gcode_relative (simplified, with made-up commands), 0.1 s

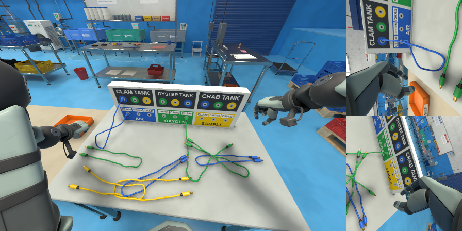R 478 -274 1076, 8 -19 -98, 91 42 0, 10, tips 13 23 105, 13 56 105, 5 37 63, -8 34 55. L 442 489 932, 22 54 -81, -95 30 -5, 11, tips 13 -23 105, 13 -56 105, 6 -37 63, -9 -34 55. Base. Head 7 41. Camera 136 10 1368, 74 9 -66, 12 -99 0

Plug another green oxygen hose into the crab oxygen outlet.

T1 G91 G1 X0.6 Y-0.2 Z-0.3 A0.0 B0.0 C0.0 S9.8
T2 G91 G1 X0.8 Y0.3 Z-15.3 A-0.1 B0.0 C3.0 S10.8
